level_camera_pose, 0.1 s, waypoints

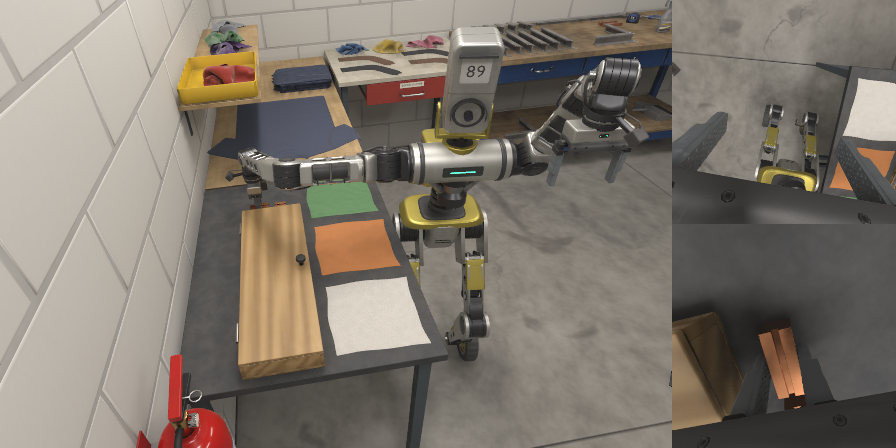R -337 937 1308, 0 100 0, -15 0 99, 28. L 480 505 759, 0 100 0, -100 0 -1, 110. Base. Camera 1793, -3 62 78, 100 5 0
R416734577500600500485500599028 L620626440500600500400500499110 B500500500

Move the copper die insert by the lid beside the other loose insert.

R416734577500600500485500599000
